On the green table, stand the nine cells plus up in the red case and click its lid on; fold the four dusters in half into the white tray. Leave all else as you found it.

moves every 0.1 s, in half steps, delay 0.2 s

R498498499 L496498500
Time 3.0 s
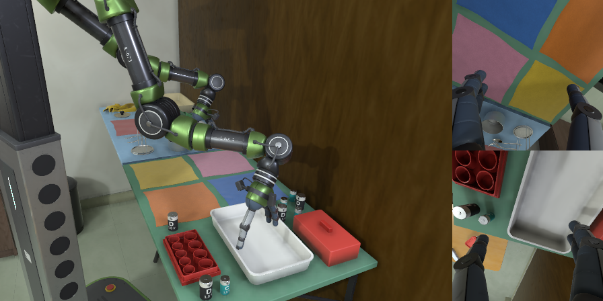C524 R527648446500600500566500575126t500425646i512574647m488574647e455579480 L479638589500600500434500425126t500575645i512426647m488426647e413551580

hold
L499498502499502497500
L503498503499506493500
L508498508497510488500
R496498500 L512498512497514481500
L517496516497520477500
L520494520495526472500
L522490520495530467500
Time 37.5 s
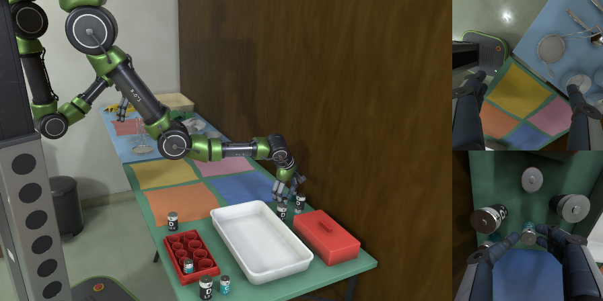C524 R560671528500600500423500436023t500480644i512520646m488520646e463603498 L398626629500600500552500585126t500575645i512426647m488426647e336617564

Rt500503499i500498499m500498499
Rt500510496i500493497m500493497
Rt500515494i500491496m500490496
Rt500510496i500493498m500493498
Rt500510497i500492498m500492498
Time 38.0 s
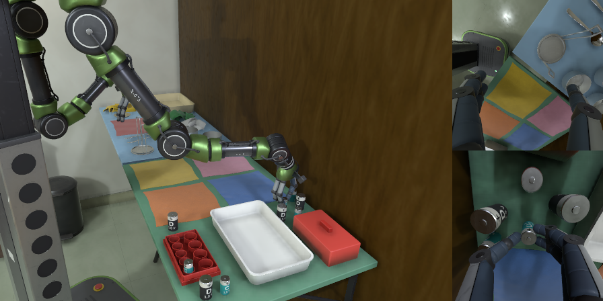C524 R560671528500600500423500436017t500483644i512517646m488517646e463603498 L398626629500600500552500585126t500575645i512426647m488426647e336617564

hold
Ri500491497
Rt500511496m500491497
hold
Ri500490497m500490497
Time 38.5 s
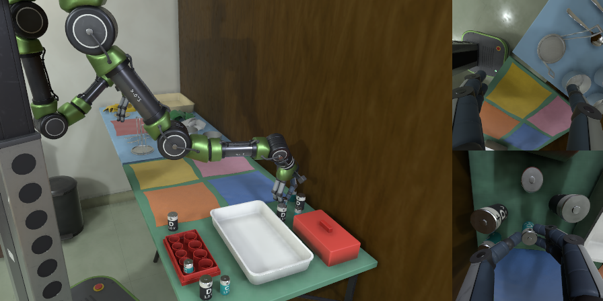C524 R560671528500600500423500436017t500484644i512517646m488517646e463603498 L398626629500600500552500585126t500575645i512426647m488426647e336617564

R498486499t500512495i500490496
R498468499
R498436499i500489496
R498406499m500489496
R490392493t500513495i500488496m500488496
R479396484500502500500t500514494i500488495
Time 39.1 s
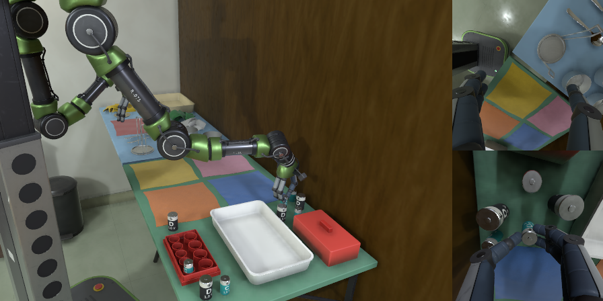C524 R561665528500600500423500436016t500484644i512517646m488517646e462603498 L398626629500600500552500585126t500575645i512426647m488426647e336617564

R461420465500504500500
R440450443500506500500
R422476424500508500500
R411490415500508500500
R408496412500510500500
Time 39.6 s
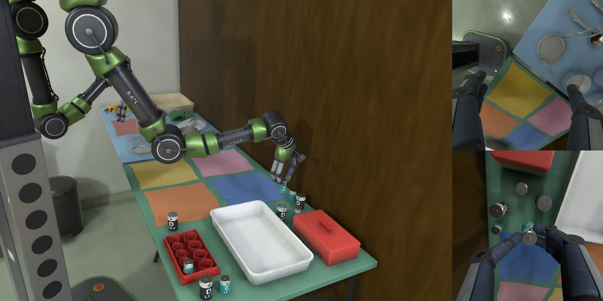C524 R554648521501600500422501438016t500484644i512517646m488517646e454608494 L398626629500600500552500585126t500575645i512426647m488426647e336617564

R405498413499510502500
R405498413499510502500
R406498411499508502500
R406498411499508502500
R406498411499508502500
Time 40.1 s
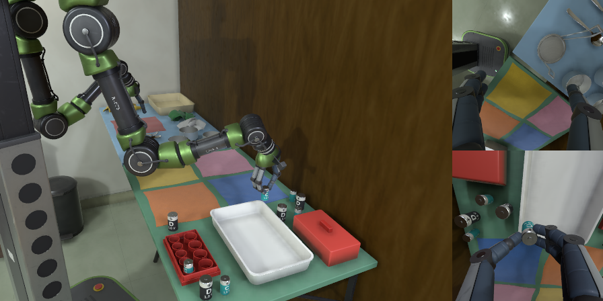C524 R535648503501600500418501443016t500484644i512517646m488517646e435615488 L398626629500600500552500585126t500575645i512426647m488426647e336617564

R406498411500510500500
R406498411500510500500
R406500411500508500500
R406500411499508502500
R406500411499508502500
